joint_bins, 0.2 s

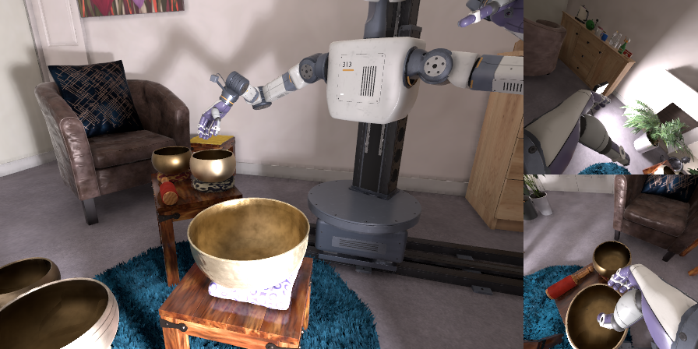R joints -14 66 17 130 -140 91 -60, 449 -438 544, 45 28 -85, 16 -96 -24, 56, tips 14 11 124, 21 82 125, 4 82 125, -12 83 122, -27 85 109. L joints 5 82 37 141 50 -94 135, 453 406 856, 89 -22 -39, -23 -97 3, 96, tips 15 12 123, 21 -106 124, 4 -106 125, -13 -107 122, -28 -104 102. Torso joints 279. Base. Camera 1132 498 781, -68 -65 -33, -69 72 -1

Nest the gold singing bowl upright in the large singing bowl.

131 135 111 126 109 140 152 148 128 128 128 128 128 128 128 128 128 128 128 128 128 128 128 128 129 128 128 129 128 128 255 128 128 128 128 128 128 128 128 128 128 128 128 128 128 128 127 128 128 128
